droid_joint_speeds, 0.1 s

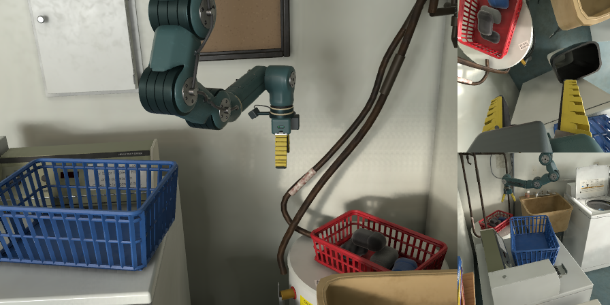R joints -73 -28 77 49 0 -98 73, 162 328 443, 0 0 -100, 0 -100 0, 92. Torso joints 583. Base. Camera 276 -971 968, -19 92 -36, 98 18 -6

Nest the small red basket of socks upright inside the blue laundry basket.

[0.00, 0.01, 0.00, -0.01, 0.00, 0.00, 0.00, 0.00, 0.000, 0.202, 0.040, -0.30]
